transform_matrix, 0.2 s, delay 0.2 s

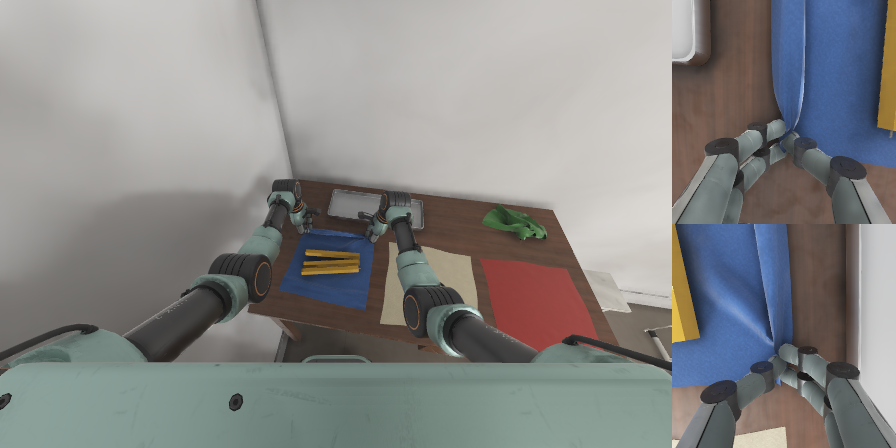R 584 -132 824, 12 18 -98, 98 -18 8, 0, tips 0 -7 146, 12 4 148, -12 2 147. L 617 116 825, 7 -15 -99, -98 16 -9, 0, tips 0 6 146, 12 -6 148, -12 -3 148. Base. Head 0 55. Camera 127 0 1558, 57 0 -82, 0 -100 0
right matrix: 0.161 0.980 0.117 0.584 0.967 -0.180 0.179 -0.132 0.196 0.085 -0.977 0.824; gripper: 0.000; thumb: 0.000 -0.007 0.146; index: 0.012 0.004 0.148; middle: -0.012 0.002 0.147
left matrix: -0.169 -0.983 0.066 0.617 -0.976 0.158 -0.147 0.116 0.135 -0.089 -0.987 0.825; gripper: 0.000; thumb: 0.000 0.006 0.146; index: 0.012 -0.006 0.148; middle: -0.012 -0.003 0.148
base: 0.000 0.000 0.000
head: 0.001 0.959

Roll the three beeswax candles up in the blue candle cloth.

right matrix: 0.161 0.980 0.117 0.584 0.967 -0.180 0.179 -0.132 0.196 0.085 -0.977 0.825; gripper: 0.026; thumb: 0.000 -0.023 0.146; index: 0.012 0.022 0.147; middle: -0.012 0.022 0.147
left matrix: -0.169 -0.983 0.066 0.617 -0.976 0.158 -0.148 0.115 0.135 -0.089 -0.987 0.825; gripper: 0.025; thumb: 0.000 0.023 0.145; index: 0.012 -0.021 0.147; middle: -0.012 -0.022 0.147
head: 0.002 0.959
